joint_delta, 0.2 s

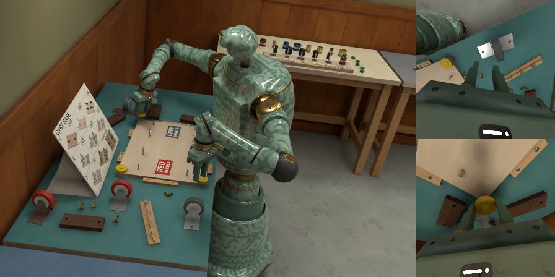R joints 97 68 -99 126 -144 109 -88, 414 -335 66, 10 -22 -97, 92 39 1, 45. L joints 75 73 -53 125 140 -132 38, 390 337 159, 0 0 -100, 87 49 -1, 31. Torso joints 287. Base. Camera 962 1501 1073, -39 -77 -50, -92 38 12

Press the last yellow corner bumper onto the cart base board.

R499502500507500502504490 B500500500
